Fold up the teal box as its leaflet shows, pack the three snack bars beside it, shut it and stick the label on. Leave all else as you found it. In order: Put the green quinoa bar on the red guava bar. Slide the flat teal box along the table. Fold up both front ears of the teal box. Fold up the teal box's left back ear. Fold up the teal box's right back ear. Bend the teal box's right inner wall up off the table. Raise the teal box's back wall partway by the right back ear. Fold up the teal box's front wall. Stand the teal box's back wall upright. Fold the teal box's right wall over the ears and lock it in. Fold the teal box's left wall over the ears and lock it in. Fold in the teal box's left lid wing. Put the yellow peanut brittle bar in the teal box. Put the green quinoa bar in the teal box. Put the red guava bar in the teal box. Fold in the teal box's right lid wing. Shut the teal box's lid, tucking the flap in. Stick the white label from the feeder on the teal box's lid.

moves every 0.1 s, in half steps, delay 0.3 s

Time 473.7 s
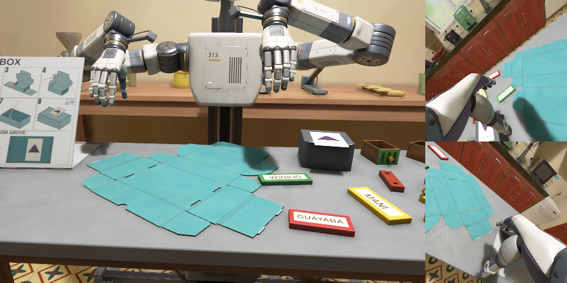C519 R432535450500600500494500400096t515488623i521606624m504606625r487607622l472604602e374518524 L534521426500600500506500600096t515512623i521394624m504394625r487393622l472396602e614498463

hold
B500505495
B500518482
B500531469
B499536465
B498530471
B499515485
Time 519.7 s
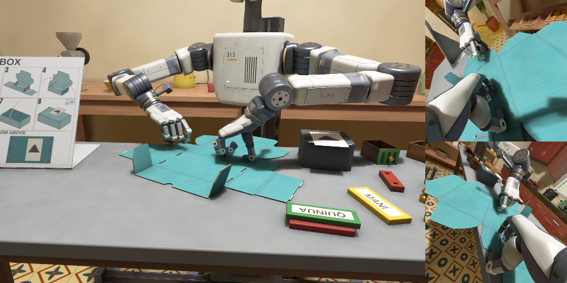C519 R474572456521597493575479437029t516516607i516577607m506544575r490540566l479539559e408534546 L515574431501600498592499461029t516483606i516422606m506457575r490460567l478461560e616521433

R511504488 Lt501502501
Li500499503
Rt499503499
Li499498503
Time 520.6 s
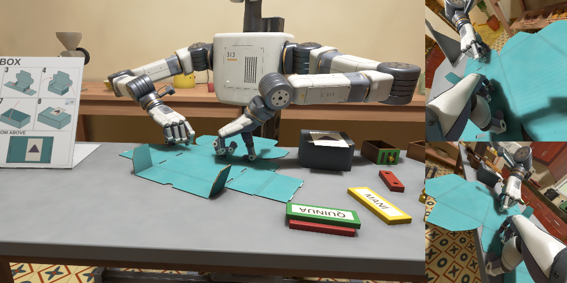C519 R476573455521598493575480437031t516514607i516577607m506544575r490540566l479539559e409535543 L515574431501600498593498462029t516485607i516424607m506457575r490460567l478461560e616521433

R518464484
R524464481498500496500t500505497 Li499494503
R529468478494500492500t499505498
R532474478490498488500 Lt501499500i499493503
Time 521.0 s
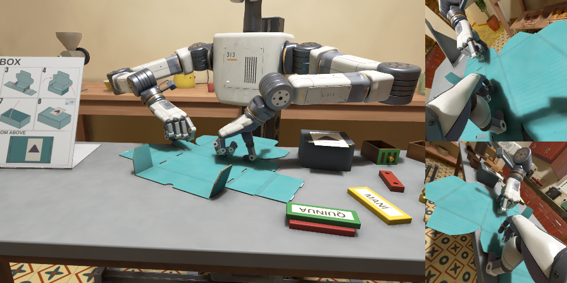C519 R477569454518598496575483436031t516514608i516577607m506544575r490540566l479539559e409533540 L515574431501600498593498462029t516485607i516424607m506457575r490460567l478461560e616521433

R533480477487498482500
R533486474485500481500 Li499492503
R528494477488506483500t499499500
R521502478491514489500e503510500 Lt501500500
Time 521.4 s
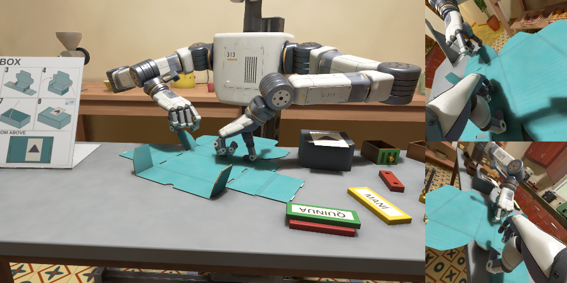C519 R482560452522597492575478437027t516519606i516577607m506544575r490540566l479539559e409531537 L515574431500600498593499462029t516485607i516424607m506457575r490460567l478461560e616522433

R512510481497522494500t500497501e497498503
R505518483501530499500 Lt501501500
R501522484503536500500t500495501 Li499494504
R502518486501538501500 Lt501502500
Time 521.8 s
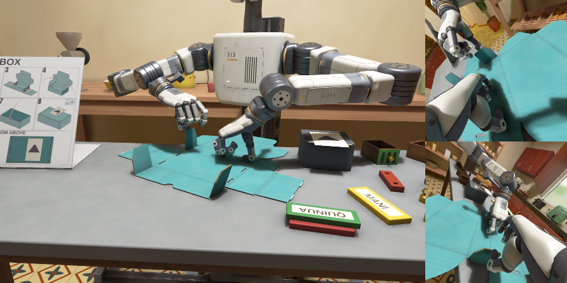C519 R488557447531593482569465437025t515520605i516577607m506544575r490540566l479539559e411534536 L515574431500600498593499462029t516483607i516422607m506457575r490460567l478461560e616522433

R505516486504538504500t501498501
R511516480507538504500t501498500
R512518476510538504500
R514520477513536504500 Lt501503500
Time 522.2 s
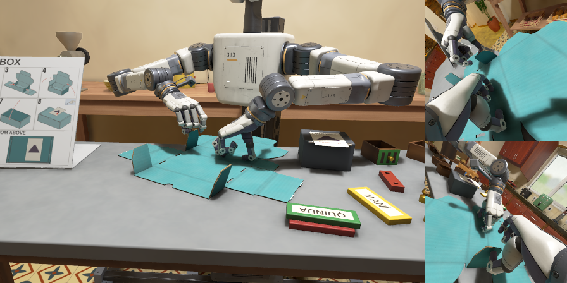C519 R489560444526594477553466422029t515517607i516577607m506544575r490540566l479539559e410534536 L515574431500600498592500462028t516483606i516422607m506457575r490460567l478461560e616522433

R514522477513536504500 Lt501503501
R514526477513536504500
R509522481509528503500 Li499493505
R504514490504516501500
